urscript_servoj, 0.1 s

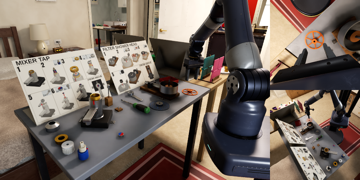R joints 78 40 85 1 54 -18, 156 -459 895, 1 0 -100, 87 49 1, 57. Torso joints 480. Base. Camera 384 623 1271, 10 -91 -40, -99 -11 1
servoj([1.3674, 0.7005, 1.4916, 0.0093, 0.9442, -0.3198])
rq_move(124)
set_torso([0.480])
set_base([0.000, 0.000, 0.0000])

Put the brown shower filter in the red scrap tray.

servoj([1.3115, 0.6308, 1.4835, 0.0087, 1.0243, -0.2631])
set_base([0.000, 0.000, 0.0001])
